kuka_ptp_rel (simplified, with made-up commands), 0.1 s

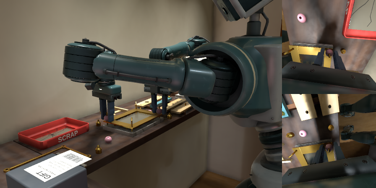R joints 99 14 -93 108 -82 86 -2, 352 14 896, 0 0 -100, -100 -10 0, 32. L joints 104 45 -102 103 98 -85 -39, 459 192 897, 1 0 -100, 99 -10 1, 29. Torso joints 302. Base. Camera -194 821 1191, 60 -76 -23, -79 -62 -2

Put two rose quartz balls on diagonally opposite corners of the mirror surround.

R: GRIP(35.8)
L: GRIP(35.5)
